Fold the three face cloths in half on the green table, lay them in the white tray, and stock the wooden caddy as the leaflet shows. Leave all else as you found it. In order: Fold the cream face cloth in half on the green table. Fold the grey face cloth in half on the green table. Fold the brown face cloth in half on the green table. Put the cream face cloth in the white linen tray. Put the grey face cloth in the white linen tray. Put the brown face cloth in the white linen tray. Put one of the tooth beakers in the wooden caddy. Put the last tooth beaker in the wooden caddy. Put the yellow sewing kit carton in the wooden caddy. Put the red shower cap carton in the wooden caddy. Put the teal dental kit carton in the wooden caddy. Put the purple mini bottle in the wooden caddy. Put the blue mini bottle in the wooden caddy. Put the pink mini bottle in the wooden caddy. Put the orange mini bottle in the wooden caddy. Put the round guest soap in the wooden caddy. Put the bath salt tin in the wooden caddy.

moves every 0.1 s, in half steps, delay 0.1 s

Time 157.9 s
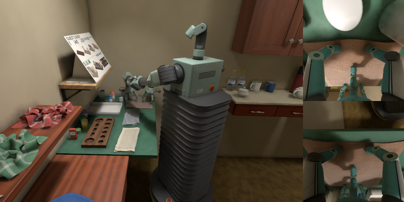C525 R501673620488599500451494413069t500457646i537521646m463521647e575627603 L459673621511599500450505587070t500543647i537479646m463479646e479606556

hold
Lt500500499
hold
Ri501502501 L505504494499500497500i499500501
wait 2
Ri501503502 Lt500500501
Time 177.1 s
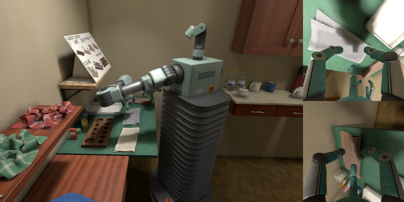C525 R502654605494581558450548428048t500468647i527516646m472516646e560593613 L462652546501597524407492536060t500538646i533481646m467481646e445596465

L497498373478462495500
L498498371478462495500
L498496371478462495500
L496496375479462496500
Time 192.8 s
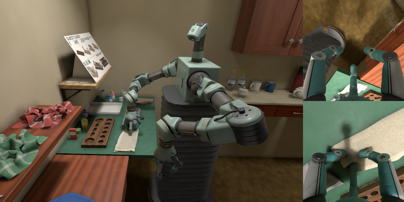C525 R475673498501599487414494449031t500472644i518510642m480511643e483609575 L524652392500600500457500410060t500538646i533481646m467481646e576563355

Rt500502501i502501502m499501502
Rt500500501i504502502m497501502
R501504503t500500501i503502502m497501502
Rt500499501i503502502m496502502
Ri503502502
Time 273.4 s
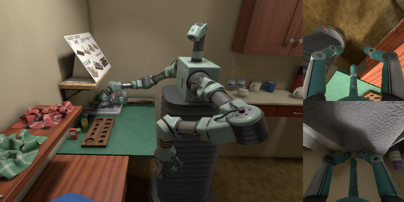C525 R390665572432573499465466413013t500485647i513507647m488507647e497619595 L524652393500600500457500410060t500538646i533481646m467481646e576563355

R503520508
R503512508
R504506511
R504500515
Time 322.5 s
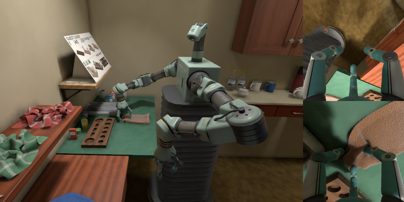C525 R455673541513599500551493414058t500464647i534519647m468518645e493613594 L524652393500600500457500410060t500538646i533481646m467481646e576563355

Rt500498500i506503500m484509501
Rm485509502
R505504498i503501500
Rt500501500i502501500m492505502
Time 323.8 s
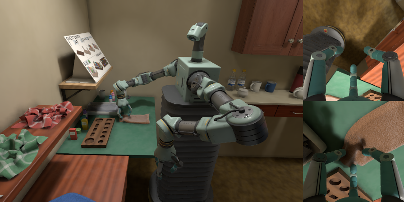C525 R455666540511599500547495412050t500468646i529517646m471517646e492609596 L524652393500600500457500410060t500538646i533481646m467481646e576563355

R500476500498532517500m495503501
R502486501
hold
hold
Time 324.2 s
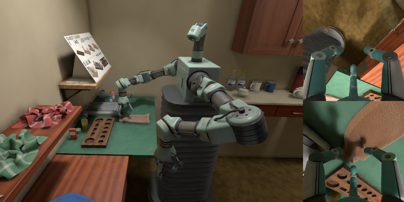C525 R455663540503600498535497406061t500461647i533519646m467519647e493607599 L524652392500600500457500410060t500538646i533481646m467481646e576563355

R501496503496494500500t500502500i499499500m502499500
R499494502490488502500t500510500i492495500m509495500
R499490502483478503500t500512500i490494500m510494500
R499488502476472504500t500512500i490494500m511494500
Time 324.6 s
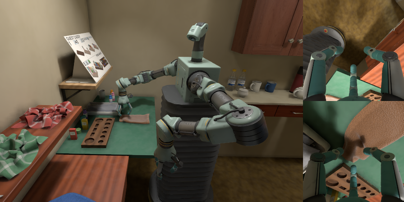C525 R455663540503600495538495408052t500466647i530517646m471517647e493608600 L524652392500600500457500410060t500538646i533481646m467481646e576563355

R498484504473468504500t500503499i496498499m504498499
R498486504471466504500t500511496i487493495m514492494
R497486501471466504500t500502499i497499499m503498499
R496488500471468504500t500509497i490494496m510494496
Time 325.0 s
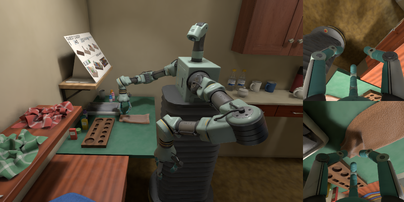C525 R454661540503598481555482418027t500478645i519511644m482510644e497610604 L524652393500600500457500410060t500538646i533481646m467481646e576563355

R498494499470470507500t500497502i503502503m496503503
R499500497468474511500t500502500i497498500m503499500
R502506496466476514500t500496503i505503503m494503503
R502506496465478516500
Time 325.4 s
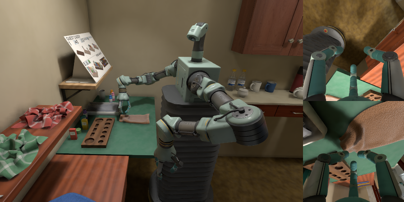C525 R454660538504592462570470435024t500479645i517510645m484510645e504615607 L524652392500600500457500410060t500538646i533481646m467481646e576563355

R502506496464478518500
R502508496464478518500t500499500
R500508496464478518500
R500508496467480517500e535542493
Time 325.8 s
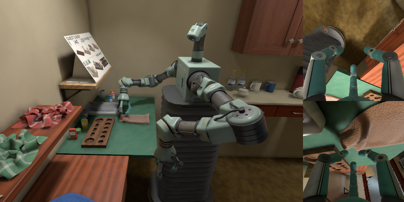C525 R453661537501583444581466452031t500476647i520512646m480511646e511621609 L524652393500600500457500410060t500538646i533481646m467481646e576563355

R500506496470482514500
R501506498477486511500
hold
R502500501494496504500
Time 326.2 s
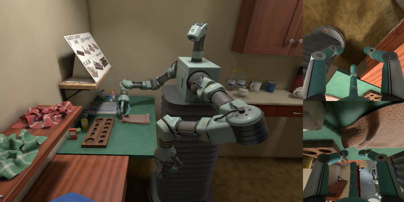C525 R453662536501574432587466464031t500476647i520512646m479512646e515626608 L524652393500600500457500410060t500538646i533481646m467481646e576563355

hold
hold
hold
R502496501502506496500t500491500i508504500m493505500
R501496498504514491500i508505500m492505500
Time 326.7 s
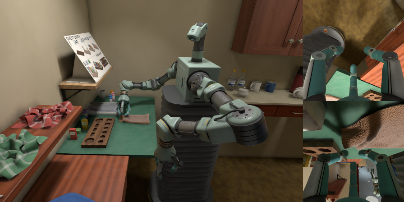C525 R453662536501573432587466465032t500476647i520512646m479512646e515626608 L524652393500600500457500410060t500538646i533481646m467481646e576563355

R500496500508524484500i507504500
R498496499511530479500
R500494500512534477500
R498494499513536475500
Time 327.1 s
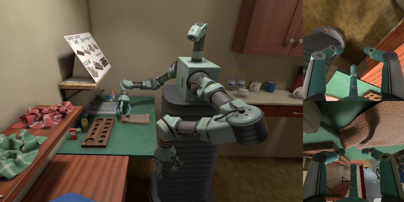C525 R453662536499576435580461454049t500467647i528516647m472516646e515625608 L524652393500600500457500410060t500538646i533481646m467481646e576563355

R498494499513538475500
R498494499511538474500
R498494499510538476500
R500494500513538475500
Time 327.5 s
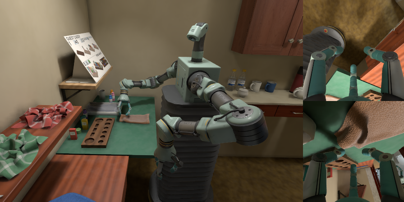C525 R452662535497581441559454434050t500467647i528516647m472516646e512621609 L524652393500600500457500410060t500538646i533481646m467481646e576563355

R498494499513538475500
R498494499513536475500
R497496501513536475500
R498496499513536475500
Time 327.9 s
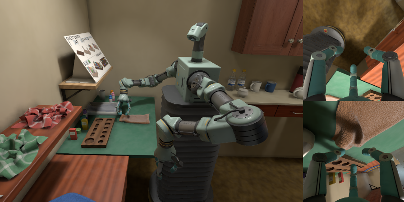C525 R452661535497585448536452420050t500467647i528516647m472516646e508618609 L524652393500600500457500410060t500538646i533481646m467481646e576563355

R498496499513538475500
R498496499510536476500
R498502499508530479500
R500510500507522486500
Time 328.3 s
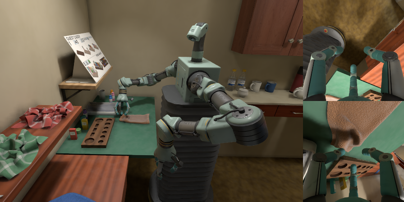C525 R451661535499589454513454412050t500467647i528516647m472516646e505616608 L524652393500600500457500410060t500538646i533481646m467481646e576563355

R502524501504512491500
R501530503
R501530503
R502522501
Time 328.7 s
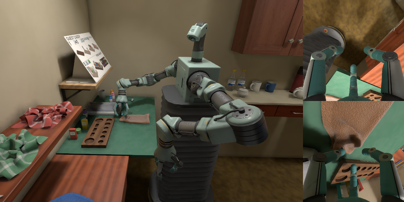C525 R451665535501590457501457410050t500467647i528516647m472516646e504617606 L524652392500600500457500410060t500538646i533481646m467481646e576563355

R502512501
hold
hold
hold
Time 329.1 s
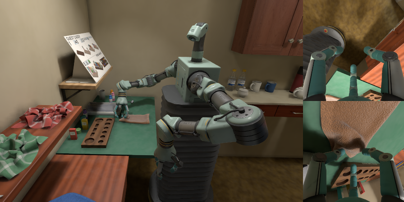C525 R451668535501590457501457410050t500467646i528516647m472516646e505618605 L524652392500600500457500410060t500538646i533481646m467481646e576563355

R502498501
R502500501t500499500
R502502501
hold
R502502501
R502502501
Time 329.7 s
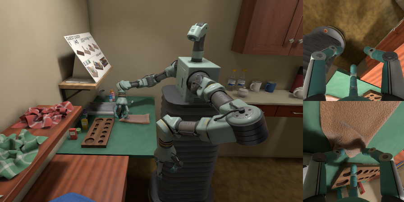C525 R451668535501590457501457410050t500467646i528516647m472516646e505618605 L524652392500600500457500410060t500538646i533481646m467481646e576563355

R504502502
hold
R503500504
R501500507t500499501
R502502510
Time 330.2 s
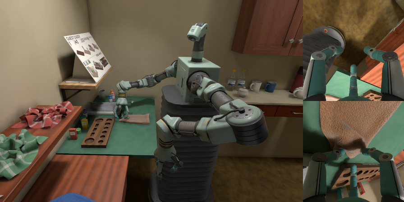C525 R451669535501590457501457410050t500467646i528516647m472516646e505618605 L524652392500600500457500410060t500538646i533481646m467481646e576563355

R504502515
R504500515
R504500515
R504500515
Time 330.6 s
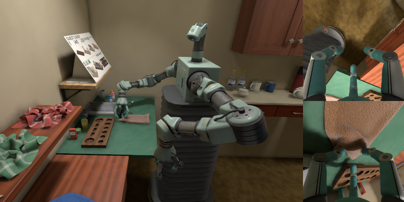C525 R451669537501590457501457410049t500468647i528516647m472516646e506618606 L524652392500600500457500410060t500538646i533481646m467481646e576563355

R503500517t500497500
R503500517
R503500517
R504502515
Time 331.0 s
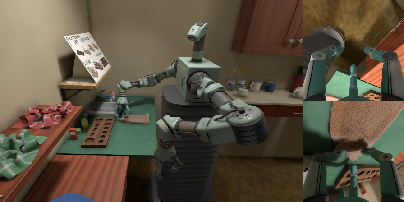C525 R451670539501590457501456410049t500468646i528516647m472516646e507618608 L524652392500600500457500410060t500538646i533481646m467481646e576563355

R503502517t500496501
R503500517
R503500517
R503500517t500494502
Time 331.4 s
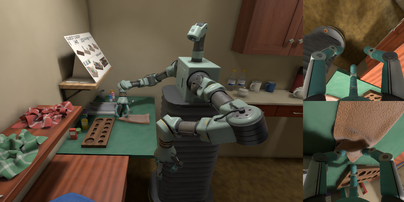C525 R451670542501590456501456410049t500469646i528516647m472516646e508617609 L524652392500600500457500410060t500538646i533481646m467481646e576563355

hold
hold
Rt500493502
hold
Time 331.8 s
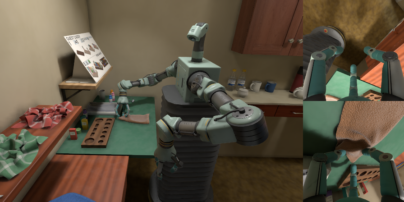C525 R451670543501590456501456410048t500469646i528516647m472516646e508617610 L524652392500600500457500410060t500538646i533481646m467481646e576563355

Rt500492501
hold
R503490504t500484501i506503500m494503500
R504478504t500482501
R513462506503498499500t500482501i505503500m495503500
R529450505507492499500t500488500
R546446505513486496500
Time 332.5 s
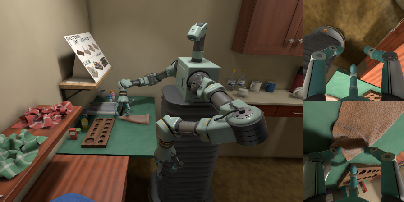C525 R452667543501590457501457410066t500455647i533519647m466519647e508616611 L524652392500600500457500410060t500538646i533481646m467481646e576563355

R564452506520478492500t500505500
R574462508525472490500t500509500
R580466509528470489500t500509500
R580470509526470488500t500506500
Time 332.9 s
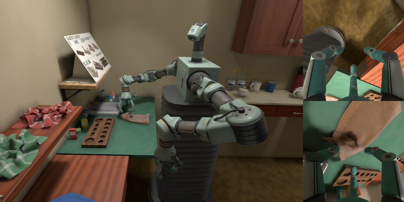C525 R463659545510595469512468406066t500456647i534520647m466520647e505607614 L524652393500600500457500410060t500538646i533481646m467481646e576563355

R583474508524470488500
R586486507518470487500
R589498505513472487500
R590508503508474484500
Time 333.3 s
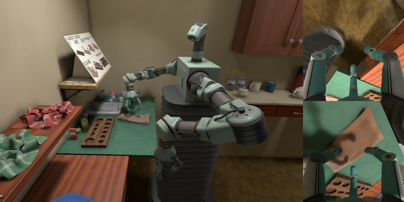C525 R477655546520597484527479406063t500460647i534520647m466520647e503602615 L524652392500600500457500410060t500538646i533481646m467481646e576563355

R590514503506474483500e504510497
R590514503505474482500e506516496
R591516501505474482500
R584514502505476485500
